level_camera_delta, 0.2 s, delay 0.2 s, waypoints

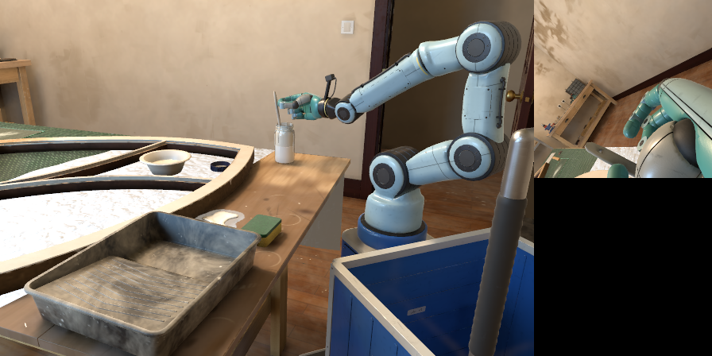R 35 269 1483, -99 11 8, 8 3 100, 21, tips 20 28 128, 20 82 129, 8 51 85, -12 48 73, -25 47 66. Camera 1251, 0 34 94, 100 0 0

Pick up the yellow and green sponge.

R515493497500500500501t500501501i500501500m500501503r500500503l501501502
